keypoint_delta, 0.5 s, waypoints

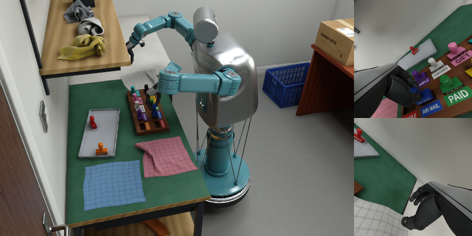R -306 964 1814, 0 100 0, -99 0 -16, 44, tips 15 17 125, 22 76 125, 4 77 125. L -115 1009 1424, -2 100 -5, 89 4 46, 13, tips 15 -32 124, 21 -59 126, 4 -62 125. Base. Camera 1901, 1 61 79, 100 -1 0

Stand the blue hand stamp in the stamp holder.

Rt500500500i500500500m500500500 L503510499483500498507500510t503480493i499514495m500507497
